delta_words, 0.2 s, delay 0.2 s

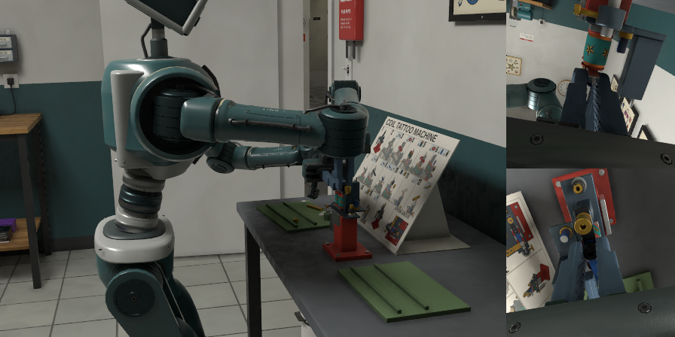R 202 361 1435, 0 100 0, -98 0 -19, 13. L 193 373 1478, 19 17 -97, 98 0 19, 9. Base. Camera 1379, -1 22 98, 100 3 0

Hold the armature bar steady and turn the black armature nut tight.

R right 0 cw 51 close 13 L right 0 tipaway 0 close 3
